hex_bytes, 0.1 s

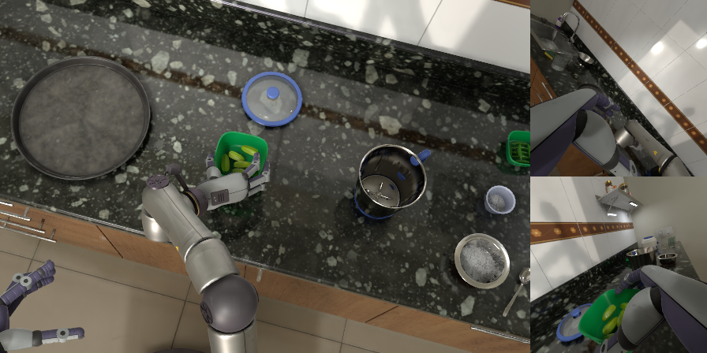R 4 1283 497, 18 59 79, 98 -17 -10, 103, tips 17 -11 136, 27 96 139, 5 120 136, -17 110 134. L -280 998 136, 84 28 46, 52 -20 -83, 106, tips 17 12 136, 28 -115 137, 6 -116 138, -18 -116 134. Camera 1432, 5 94 34, 100 -5 0

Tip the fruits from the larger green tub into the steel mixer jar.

84B8F878882980B7E22AA800800800800800800800800800800800800800800800800800800000800800800800800800800800800800800800
